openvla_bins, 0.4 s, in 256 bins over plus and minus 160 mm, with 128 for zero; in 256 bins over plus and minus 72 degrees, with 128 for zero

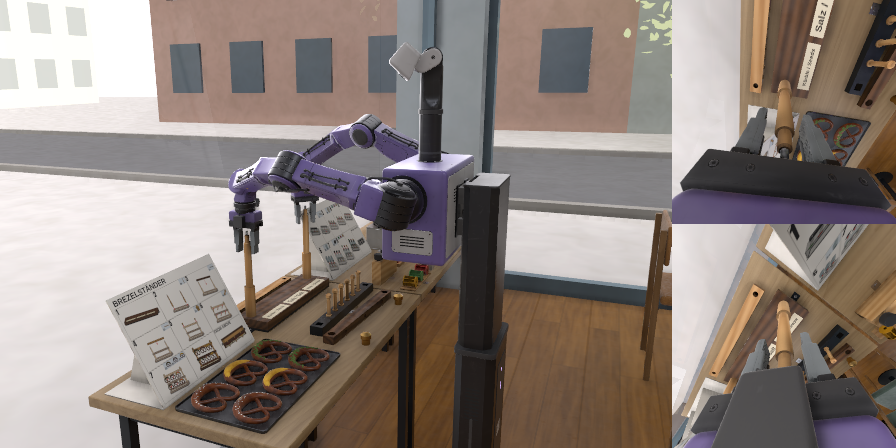R -114 -16 2242, 1 97 25, 94 -10 33, 46. L -280 78 1890, 1 97 25, 91 9 -41, 46. Base. Camera 792, -1 -97 -24

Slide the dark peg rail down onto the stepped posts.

130 78 110 127 122 126 126 127 87 118 128 128 128 126 128 128 128
